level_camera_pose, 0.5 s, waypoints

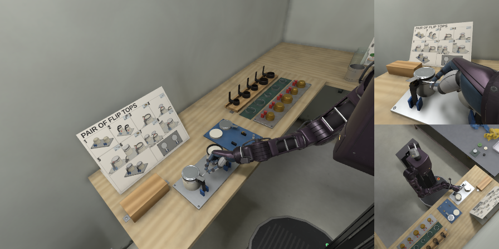R 10 621 442, -66 66 -36, -64 -24 73, 0, tips 13 32 105, 14 48 106, 5 37 56, -8 34 50, -18 34 46. Base. Camera 1512, -8 65 75, 99 12 0
R502655361434566464436476573000t500500500i500500500m500500500r500500500l500500500 B500500500

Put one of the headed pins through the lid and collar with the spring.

R502655360435567464435476572000t501507498i501493498
